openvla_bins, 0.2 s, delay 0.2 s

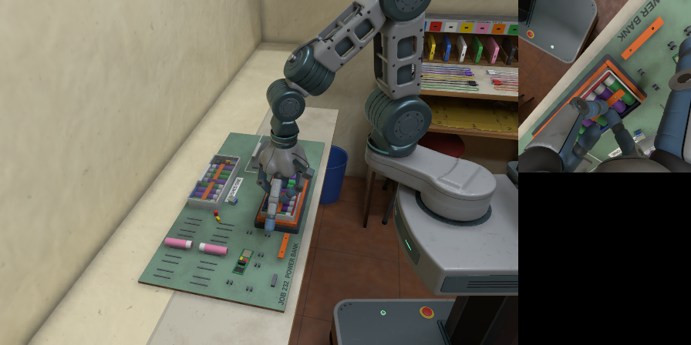R 55 60 971, 0 80 60, -97 -15 21, 0, tips 0 -5 157, 126 0 136, 0 14 156, -20 0 125. Base. Camera 686, -3 -81 -59

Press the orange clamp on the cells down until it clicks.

128 127 127 128 128 128 0 128 123 127 128 128 128 128 128 128 128 128 128 128 128 128
